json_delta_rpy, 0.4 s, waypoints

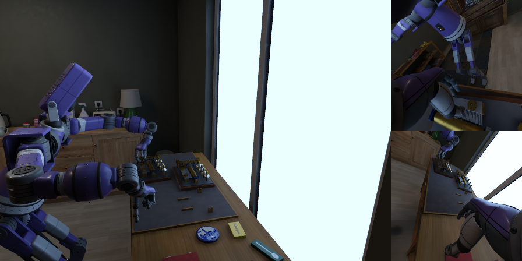R 471 -430 206, 0 0 -100, 54 84 0, 47, tips 15 4 124, 15 89 126, 7 43 74, -10 40 66. L 499 320 125, 2 1 -100, 72 69 2, 36, tips 15 -21 125, 24 -73 126, 6 -72 125, -10 -40 66. Base. Camera 453 -1262 748, 25 93 -27, 97 -26 0

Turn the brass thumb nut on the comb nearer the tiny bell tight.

{"right": {"position": {"x": -0.2, "y": 0.4, "z": 0.0}, "rotation": {"roll": 0.0, "pitch": 0.2, "yaw": -0.9}, "grip": 0.48, "thumb": {"thumb_x": -0.1, "thumb_y": 0.6, "thumb_z": -0.1}, "index": {"index_x": 0.0, "index_y": 0.2, "index_z": 0.0}, "middle": {"middle_x": 0.0, "middle_y": 0.0, "middle_z": 0.1}, "ring": {"ring_x": 0.0, "ring_y": 0.0, "ring_z": 0.1}}, "left": {"position": {"x": 1.6, "y": -17.2, "z": 2.0}, "rotation": {"roll": -0.3, "pitch": 0.4, "yaw": 30.3}, "thumb": {"thumb_x": 0.0, "thumb_y": 0.2, "thumb_z": 0.1}, "index": {"index_x": 0.6, "index_y": -1.0, "index_z": 0.1}, "middle": {"middle_x": 0.5, "middle_y": -0.8, "middle_z": -0.4}, "ring": {"ring_x": 0.0, "ring_y": -0.7, "ring_z": -0.6}}, "base": {"forward": 0.6, "left": 0.0, "turn_left": 0.0}}
